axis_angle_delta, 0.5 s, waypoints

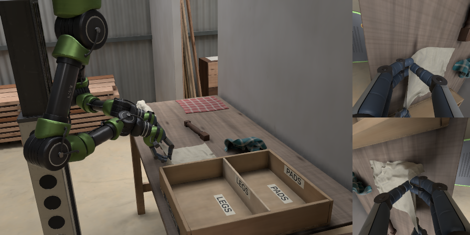R 345 -122 70, 42 -1 -91, -91 2 -42, 0, tips 0 -6 145, 12 5 146, -12 3 146. L 344 50 70, 42 1 -91, 91 3 42, 0, tips 0 5 146, 12 -4 147, -12 -4 147. Base. Camera 96 -1283 685, 23 91 -35, 96 -26 -4

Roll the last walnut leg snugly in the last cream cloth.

right position: -0.1 -1.0 -0.2; rotation: -0.89 0.13 -0.43 0.4; thumb: 0.0 0.2 -0.1; index: 0.0 -0.1 0.0; middle: 0.0 -0.1 0.0
left position: -0.1 1.0 -0.1; rotation: 0.23 0.97 0.13 0.3; gripper: 0.0; thumb: 0.0 -1.6 -0.9; index: 0.0 1.3 -0.6; middle: 0.0 1.4 -0.7
base: 0.0 0.0 0.0
